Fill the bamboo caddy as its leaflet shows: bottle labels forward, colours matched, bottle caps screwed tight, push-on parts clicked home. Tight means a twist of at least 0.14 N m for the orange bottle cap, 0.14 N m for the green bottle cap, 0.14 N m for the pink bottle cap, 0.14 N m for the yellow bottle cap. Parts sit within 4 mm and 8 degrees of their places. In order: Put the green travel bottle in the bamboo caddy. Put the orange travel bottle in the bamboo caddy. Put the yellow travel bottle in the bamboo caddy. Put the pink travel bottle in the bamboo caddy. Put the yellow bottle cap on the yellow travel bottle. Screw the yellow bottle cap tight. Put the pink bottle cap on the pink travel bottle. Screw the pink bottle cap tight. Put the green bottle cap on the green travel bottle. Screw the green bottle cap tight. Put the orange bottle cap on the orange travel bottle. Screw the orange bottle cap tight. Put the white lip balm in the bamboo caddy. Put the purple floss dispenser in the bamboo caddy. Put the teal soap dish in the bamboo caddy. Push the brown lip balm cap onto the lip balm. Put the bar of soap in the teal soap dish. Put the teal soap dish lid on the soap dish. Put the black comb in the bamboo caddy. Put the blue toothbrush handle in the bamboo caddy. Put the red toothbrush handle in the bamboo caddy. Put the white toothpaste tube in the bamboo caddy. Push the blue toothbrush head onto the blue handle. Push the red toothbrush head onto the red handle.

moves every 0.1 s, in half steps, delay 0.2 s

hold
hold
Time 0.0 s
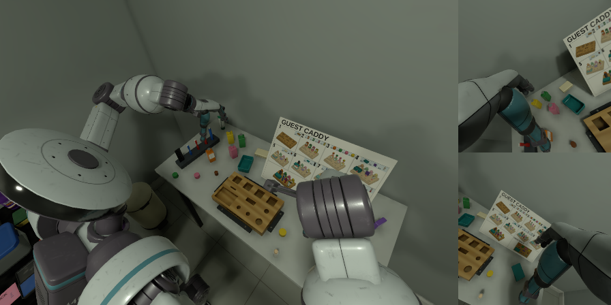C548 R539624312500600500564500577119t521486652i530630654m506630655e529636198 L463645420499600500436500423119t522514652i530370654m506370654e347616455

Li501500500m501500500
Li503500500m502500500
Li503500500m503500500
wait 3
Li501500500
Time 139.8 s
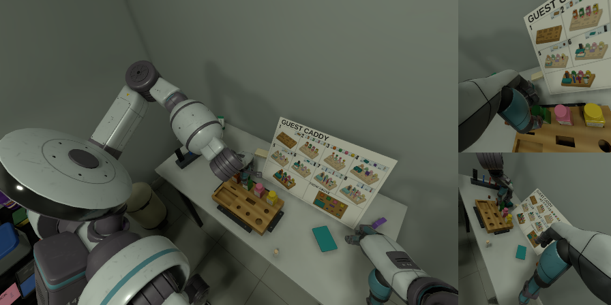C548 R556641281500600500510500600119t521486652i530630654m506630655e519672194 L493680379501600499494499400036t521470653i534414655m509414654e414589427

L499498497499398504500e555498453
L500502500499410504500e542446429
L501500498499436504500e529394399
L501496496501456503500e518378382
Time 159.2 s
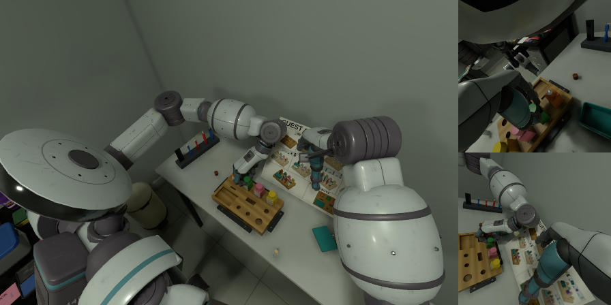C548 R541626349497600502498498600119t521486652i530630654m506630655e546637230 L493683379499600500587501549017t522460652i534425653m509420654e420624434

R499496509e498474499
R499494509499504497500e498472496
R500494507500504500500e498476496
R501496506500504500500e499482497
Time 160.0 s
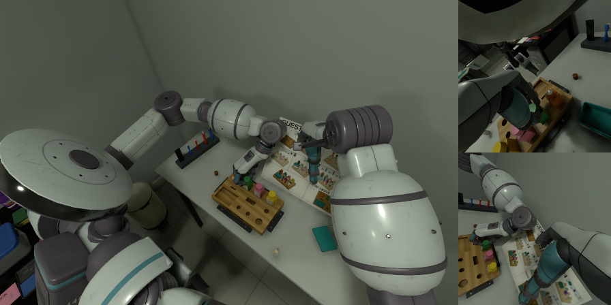C548 R541624352499600501502499600119t521486652i530630654m506630655e546629229 L493683379499600500587501549017t522460652i534425653m509420654e420624434

R502496501501504498500e496486495
R502496504500504500500e498488496
Re496484495
R502498501500502500500
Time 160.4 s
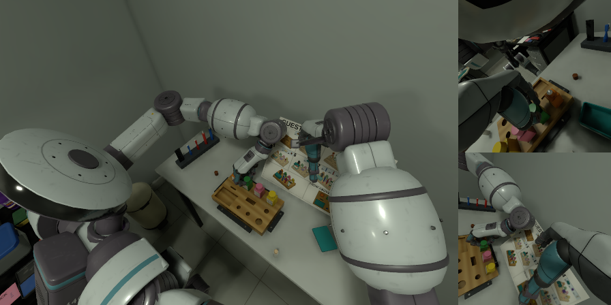C548 R541623353500600500505500600119t521486652i530630654m506630655e545625229 L493683379499600500587501549017t522460652i533425654m509420654e420623433

R503498499500502500500
R503498499500502500500e498492496
R502498501500502500500e496486495
hold
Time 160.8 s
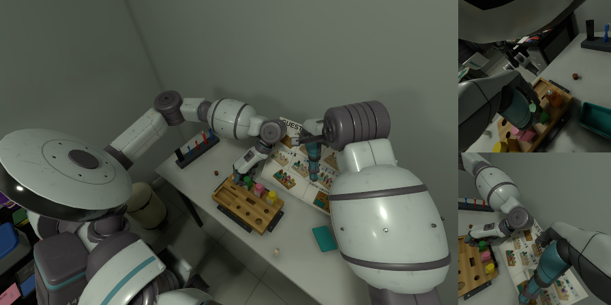C548 R542623353499600500507500600119t521486652i530630654m506630655e544623228 L493683379499600500587501549017t522460652i533425654m509420654e420623433

R502498501501502498500
hold
R503500499500502500500
hold
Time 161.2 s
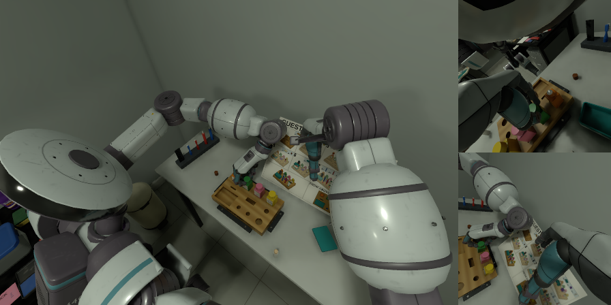C548 R542622354500600500508500600119t521486652i530630654m506630655e544622227 L493683379499600500587501549017t522460652i533425654m509420654e420623434

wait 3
Ri501500500
Ri502500500m502500500
Ri503500500m503500500
hold
hold
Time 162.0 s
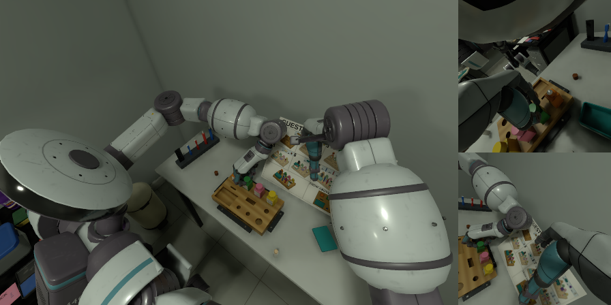C548 R542622353500600500509500600119t521486652i532629654m508630655e544622227 L493683379499600500587501549017t522460652i533425654m509420654e420623434

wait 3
R508514491t500503501i501494501m500497500 L498498499t496491498i500501500m500506498
R522532481500498500500t500506501i501491501m500493500 L498496499t500499500i500501500m500501500
R543562464500496500500t500509501i500489500m500491500 Lt500501500i500499500m500499500
R562584450500494500500t500510500i500490500m500490500e475532436 L501498498
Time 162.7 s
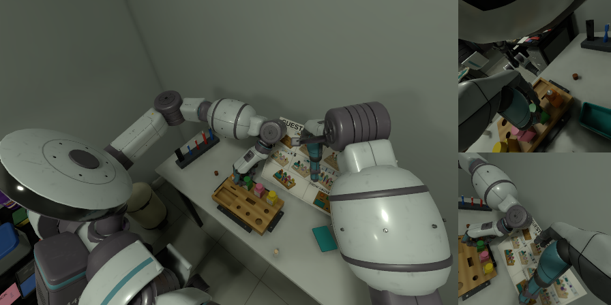C548 R544625352500600500508500600115t522489653i534623655m509627654e543623225 L493682379499600500587501549018t522461653i533425654m509420654e420623434

R572600442500492500500t500510500i500490500m500489500e470532430 Li500498500m500499500
R574604439500492500500t500510500i500490500m500489500 Lt499500500i500498500
R574606439500492500500t500510500i500490500m500489500 Lt499504499i500495500m500496499
R576606440500494500500t500511500i500490500m500490500 L499496502t499509500i500492500m500493499
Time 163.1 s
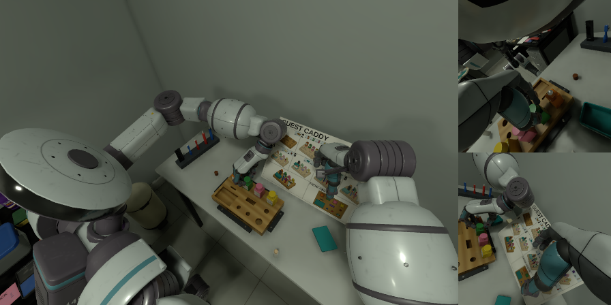C548 R558644341500600500503500600088t522502653i534610655m509613654e538630212 L493682378499600500587501549021t522462653i533423654m509418654e421623433

R576606440501494498500t500511500i500489500m500489500 L499486502t499509501i500492501m500493500
R574606439501494498500t500511500i500490500m500489500 L496476502500496500500t500505501m500498501
R573606438498492499500t500510500i500495500m501490500 L482460505500482500500m500501501e473478516
R574604439498492499500t500503500i500497500m501495500 L465452513500464500500e446470531
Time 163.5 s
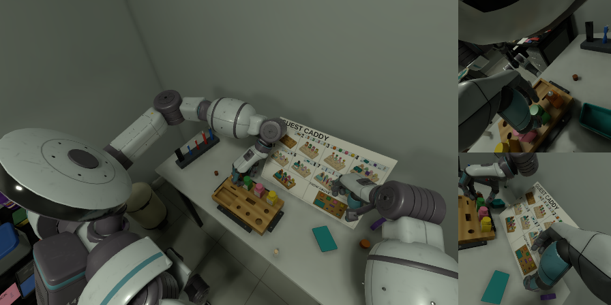C548 R573666329500600501498499600061t522516653i534596655m509599655e532634202 L493680379499600500587501550038t521471653i533414655m509411654e420622434

R572602442498492499500t500502500m500497500 L441452523500440500500i500499500e405470552
R567594446501494498500t500498500m500499500 L423458533500422500500e364476568
R549572458t500504500i500497500m500497500 L411464537497410501500e335482571
R532544473499498497500t500501500i500499500m500499500 L408464537497406501500e320480561
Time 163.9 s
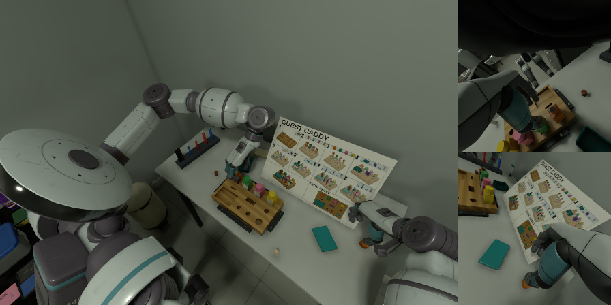C548 R588687317499600501492499600053t522520653i534593655m509593654e530636199 L482671383500600502562499578038t521471653i533413655m509412655e402616443

R513520487498498499500t500502500i500499500 L406464536496404499500e308478548
Rt500501500i500501500m500501500 L407464535497404498500e303472530
L407466535497406498500e299474513
L407466535497406501500e300478497
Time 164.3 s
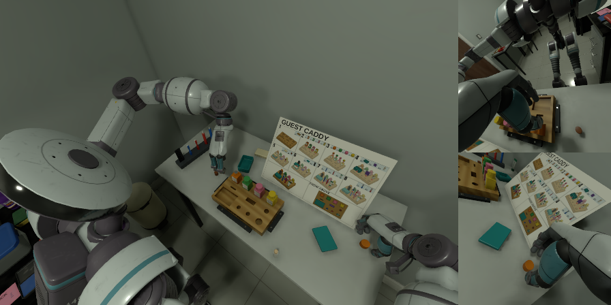C548 R593693314500600501491499600050t522522653i534592655m509592654e530637199 L464664390500600501500499600038t522471653i533413655m509412655e365610453

L407466535497406501500e301482481
L407466535498406499500e304502470
L407466535498406499500e315528464
L409466536498406499500e336554461
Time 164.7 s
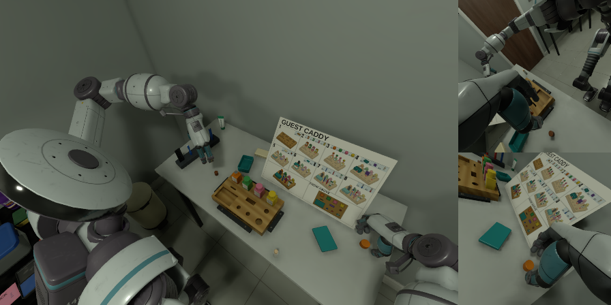C548 R592693314500600501491499600050t522523653i534593655m509593654e530637199 L446657397499600501438499579038t522471653i533413655m509412655e325607450

L410468534498406499500e353554453
L411468532500406500500e373546449
L414468532500410500500e394540449
L422470530500418500500e419532456
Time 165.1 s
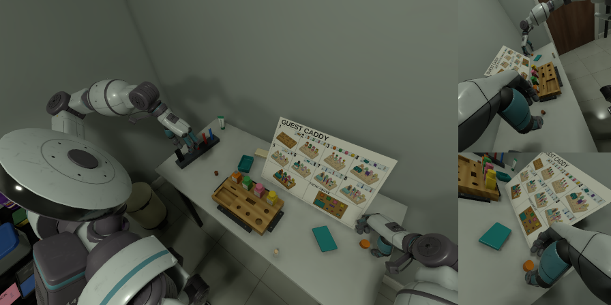C548 R592693314500600500491500600050t522523653i534593655m509593654e530637199 L427650404500600500403500523038t522471653i533413655m509412655e295617440

L441476523500438500500e444520468
L463484516502460501500
L483494508501480503500
hold
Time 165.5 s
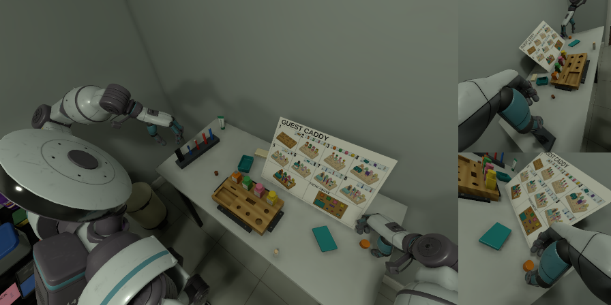C548 R592693314500600500491500600050t522523653i534593655m509593654e530637199 L414645409501600500403501478038t522471653i533413655m509413655e281622433

hold
hold
R500514500t500502500i500498500m500498500
R500528500t500505500i500495500m500495500
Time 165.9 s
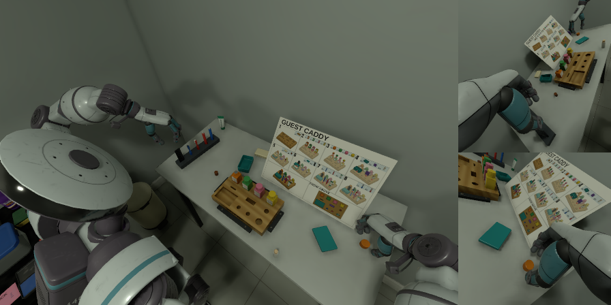C548 R593693314500600500491500600050t522523653i534593655m509593654e530637199 L414645409500600500403500475038t522471653i533413655m509413655e281622433

R500538500i500495500m500495500
R500536500t500505500i500495500m500495500
R500524500t499504500i500495500m500495500
Rt499504500i500495500m500495500
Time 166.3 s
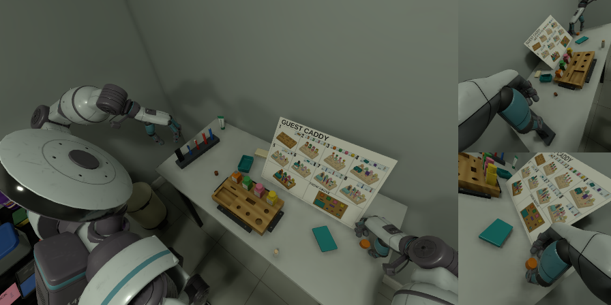C548 R592699314500600500491500600039t522527653i534587655m509587654e531637200 L414645409500600500403500475038t522471653i533413655m509413655e281621433

Rt500504500i500495500m500495500
Rt500505500i500495500m500495500
Rt500505500i500495500m500495500
Rt500505500i500495500m500495500
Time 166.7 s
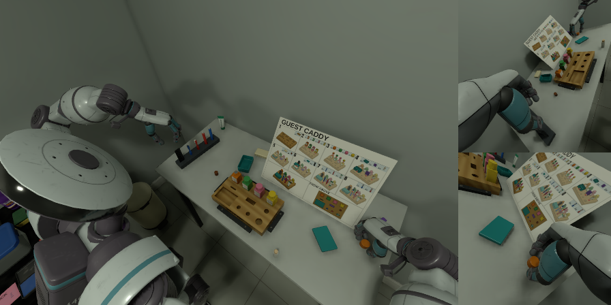C548 R592700314500600500491500600028t521532653i534581655m509581655e531637200 L413645409500600500403500475038t522471653i533413655m509413655e281621433

Rt500505500i500495500m500495500
Rt500501500i500499500m500499500
Rt500507498i500497499m500498499
Rt501513496i499495498m499495497
Rt501516495i499493497m499493496
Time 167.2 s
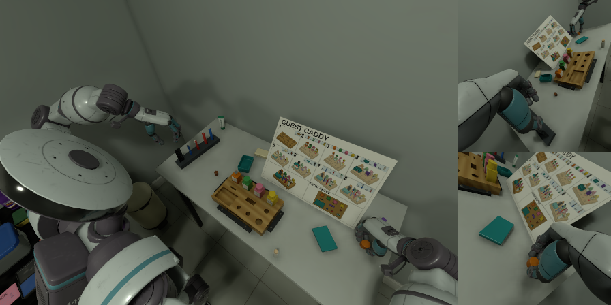C548 R592700314500600500491500600022t521535654i534577655m509577655e531637200 L413645409500600500403500475038t522471653i533413655m509413655e281621433

R500498500
R495488504500498500500i499492497m500492497
R483476511500494500500i498492498
R460458528500484500500m500493498
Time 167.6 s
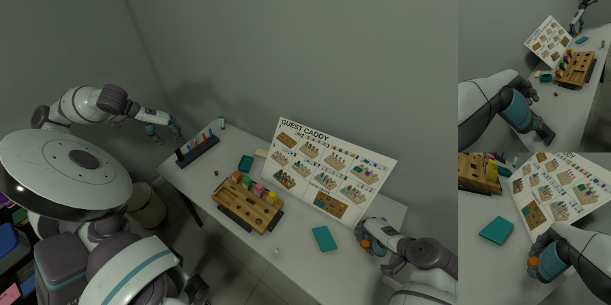C548 R593700314500600500491500600019t522538653i534577654m508577654e531637200 L414645409500600500403500475038t522471653i533413655m509413655e282621433

R435444543500474500500
R415434559500466500500
R406434562500462500500
R404434566499460502500e527490539
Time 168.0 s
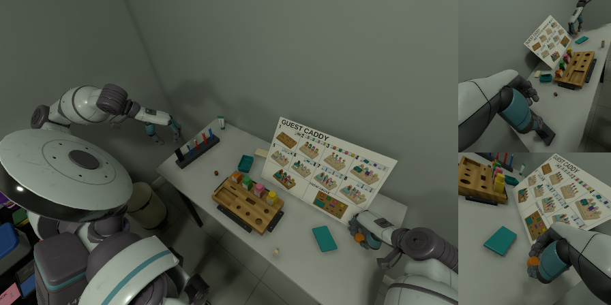C548 R585693319500600501481499598019t522537653i533577654m509576654e531637201 L414645409500600500403500475038t522471653i533413655m509413655e282621433

R404436566499460502500e529486546
R403438567501460503500e532486553
R397448568501458503500e534486561
R393464571499456502500
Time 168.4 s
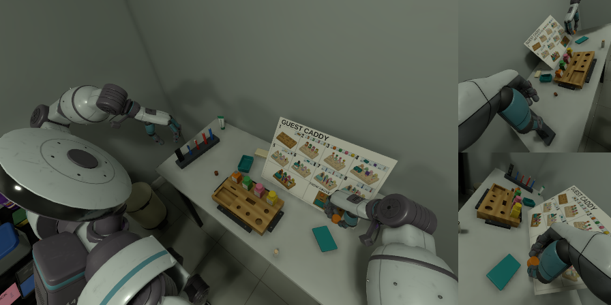C548 R566679331501600500455500589019t522537653i533577654m509576654e536635208 L414645409500600500403500475038t522471653i533413655m509413655e281621433

R391480574499456502500
R388494575499456502500
R388498575501456503500
R388500575501454503500e532490603
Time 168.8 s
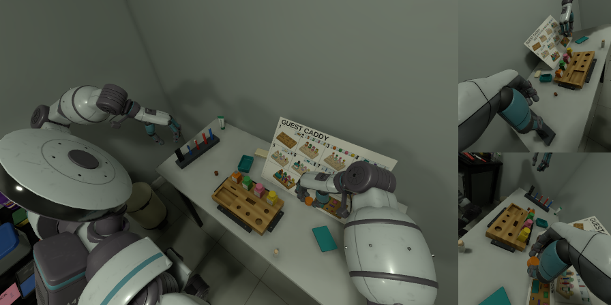C548 R542671347501600500428501569019t522537653i533577654m509576654e544633226 L413645409500600500403500475038t522471653i533413655m509413655e282621433

R388500575499454502500
R388498575499454502500
R388502575499456502500e520498629
R388504575501456503500e514496631
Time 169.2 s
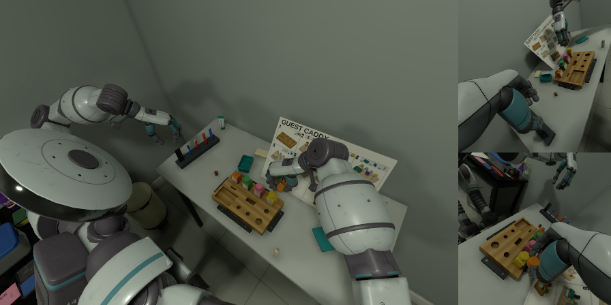C548 R519671362501600500409501542019t522537653i533577654m509576654e551632248 L414645409500600500403500475038t522471653i533413655m509413655e282621433

R388504575502456501500e506494636
R390512571500456500500e499498636
R399516565500460500500e490504635
R424518550499468502500e488508605
